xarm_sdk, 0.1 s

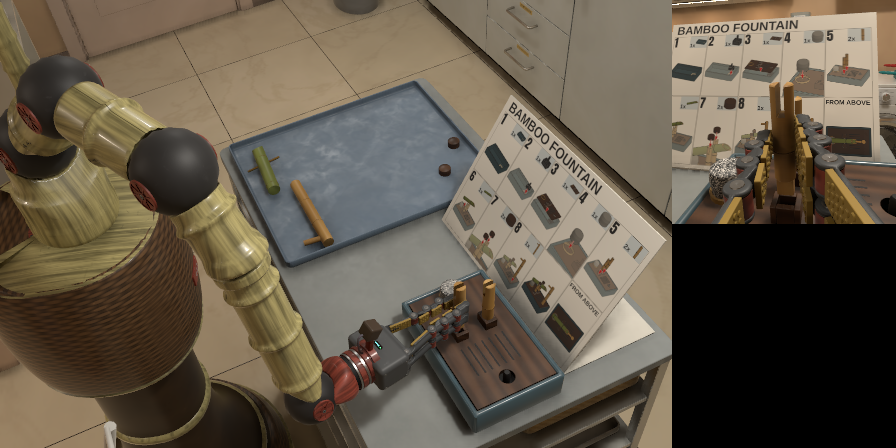R 664 -263 138, 88 48 -5, 48 -88 0, 19. Base. Camera 514 -993 1135, -1 70 -72, 99 -10 -12
arm.set_servo_cartesian([664.4, -262.9, 137.6, 176.5, -86.9, 32.0])
arm.set_gripper_position(120)
base.move(0.0, 0.0, 0.0)

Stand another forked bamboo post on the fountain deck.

arm.set_servo_cartesian([663.4, -263.0, 134.7, 174.5, -87.1, 33.8])
arm.set_gripper_position(63)
